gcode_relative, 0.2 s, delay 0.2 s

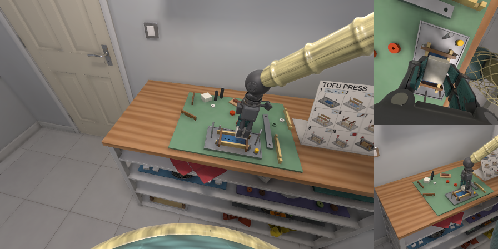R 658 -218 108, 0 0 -100, -98 18 0, 48. Base. Camera 132 3 641, 71 3 -70, 5 -100 0

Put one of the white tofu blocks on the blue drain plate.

G91 G1 X0.0 Y-0.1 Z-14.2 A0.0 B0.0 C0.0 S47.5
